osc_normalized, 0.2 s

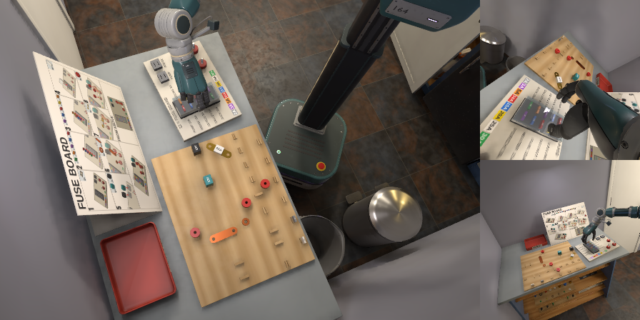R 332 -447 96, 1 -2 -100, 72 70 -1, 55, tips 15 11 124, 24 82 125, 6 81 125, -10 40 66, -22 39 60. Base. Camera 796 -244 1045, -32 -2 -95, -31 95 8

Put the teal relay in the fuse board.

[0.111, 0.060, 0.016, 0.001, 0.002, -0.205, 0.17, 0.000, 0.017, 0.000, 0.000, -0.023, 0.000, 0.000, -0.021, 0.000, 0.000, 0.000, 0.000, 0.000, 0.000, 0.000, 0.000, 0.000, 0.000]
